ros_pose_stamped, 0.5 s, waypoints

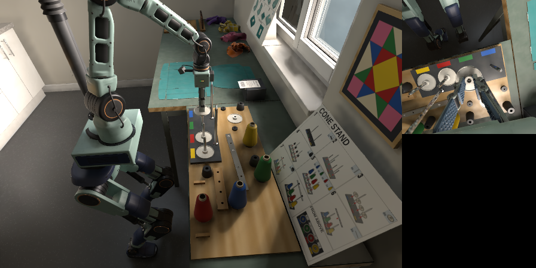R 387 140 136, -2 0 -100, 0 100 0, 22. Base. Camera 352 -696 727, 2 74 -67, 100 -6 -3
pose: {position: {x: 0.3866, y: 0.1399, z: 0.1360}, orientation: {x: -0.001, y: -1.000, z: -0.001, w: 0.009}}
gripper: {position: 0.0225}
base: {forward: 0.0000, left: 0.0000, turn_left: 0.000}

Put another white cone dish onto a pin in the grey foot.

pose: {position: {x: 0.3862, y: 0.1396, z: 0.0825}, orientation: {x: -0.001, y: -1.000, z: -0.001, w: 0.008}}
gripper: {position: 0.0129}
base: {forward: -0.0001, left: 0.0001, turn_left: 0.000}
